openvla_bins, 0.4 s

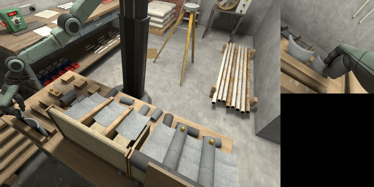R -669 98 816, -3 69 72, -46 63 -63, 6, tips 19 41 149, 31 65 151, 8 67 150, -13 48 80. Base. Camera 788, 3 -69 -72

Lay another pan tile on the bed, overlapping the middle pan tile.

128 126 126 128 128 128 0 130 142 122 126 121 125 127 122 124 128 128 123 128 128 128
